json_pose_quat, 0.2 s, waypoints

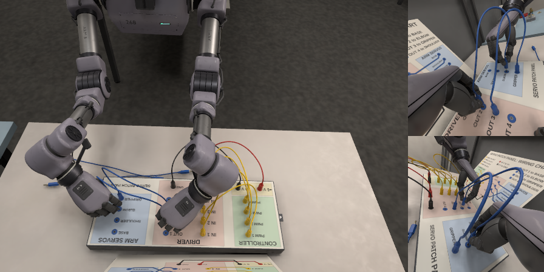R 681 -40 90, -11 26 -96, 69 71 11, 3, tips 14 37 124, 21 57 127, 5 52 125, -11 47 122, -28 48 110. L 713 113 87, -13 -25 -96, -71 70 -9, 1, tips 15 -39 124, 22 -59 125, 5 -52 125, -11 -50 122, -29 -52 110. Base. Camera 1009 186 839, -61 2 -79, -1 100 4
{"right": {"position": [0.681, -0.040, 0.090], "rotation": [0.102, -0.367, -0.919, -0.100], "gripper": 0.003, "thumb": [0.014, 0.037, 0.124], "index": [0.021, 0.057, 0.127], "middle": [0.005, 0.052, 0.125], "ring": [-0.011, 0.047, 0.122], "little": [-0.028, 0.048, 0.110]}, "left": {"position": [0.713, 0.113, 0.087], "rotation": [0.107, 0.379, -0.915, 0.091], "gripper": 0.001, "thumb": [0.015, -0.039, 0.124], "index": [0.022, -0.059, 0.125], "middle": [0.005, -0.052, 0.125], "ring": [-0.011, -0.050, 0.122], "little": [-0.029, -0.052, 0.110]}, "base": [0.000, 0.000, 0.000]}

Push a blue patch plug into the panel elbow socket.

{"right": {"position": [0.681, -0.040, 0.086], "rotation": [0.102, -0.367, -0.919, -0.099], "gripper": 0.000, "thumb": [0.017, 0.054, 0.118], "index": [0.020, 0.042, 0.121], "middle": [0.005, 0.049, 0.123], "ring": [-0.011, 0.048, 0.122], "little": [-0.029, 0.048, 0.109]}, "left": {"position": [0.713, 0.113, 0.084], "gripper": 0.000, "thumb": [0.019, -0.059, 0.116], "index": [0.020, -0.038, 0.116], "middle": [0.005, -0.053, 0.125], "little": [-0.029, -0.051, 0.110]}}
